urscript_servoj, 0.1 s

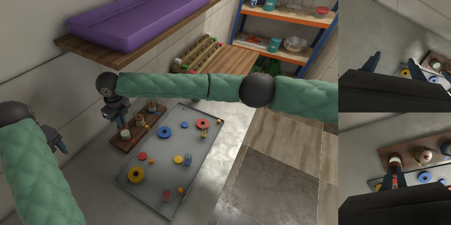R joints 73 11 -67 47 64 -92 32, 1044 -72 134, 0 -1 -100, 0 -100 1, 12. L joints 67 12 -37 50 40 -105 29, 1060 200 205, 1 0 -100, 18 -98 0, 75. Torso joints 762. Base. Camera 599 232 725, 37 -57 -73, -84 -54 -1
servoj([1.2798, 0.1894, -1.1748, 0.8209, 1.1217, -1.6047, 0.5600]) # right
rq_move(226) # right
servoj([1.1773, 0.2157, -0.6526, 0.8686, 0.7047, -1.8355, 0.5135]) # left
rq_move(82) # left
set_torso([0.762])
set_base([0.000, 0.000, 0.0000])

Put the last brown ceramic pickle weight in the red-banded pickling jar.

servoj([1.2787, 0.1892, -1.1747, 0.8196, 1.1211, -1.6031, 0.5590]) # right
rq_move(233) # right
servoj([1.1776, 0.2155, -0.6525, 0.8676, 0.7048, -1.8352, 0.5131]) # left
